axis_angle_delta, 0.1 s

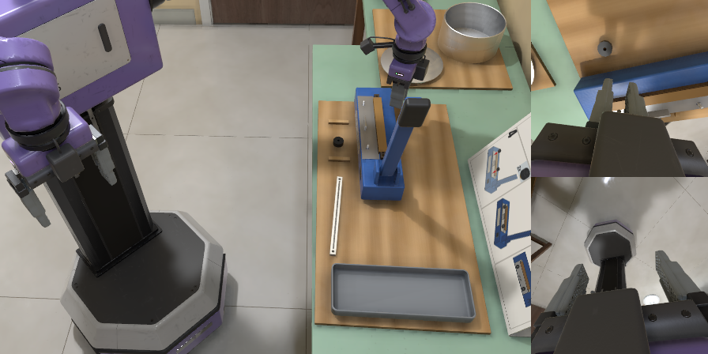R 395 -153 371, 0 0 -100, 0 -100 0, 94. L 430 576 103, 1 0 -100, 36 -93 0, 20. Base. Camera 916 -250 957, -48 41 -78, 67 74 -3

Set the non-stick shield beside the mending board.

right position: 0.0 0.0 0.0; rotation: 0.52 -0.85 -0.10 0.1
left position: -1.5 -3.6 1.4; rotation: -0.01 0.02 -1.00 33.5
base: 0.0 0.0 0.0
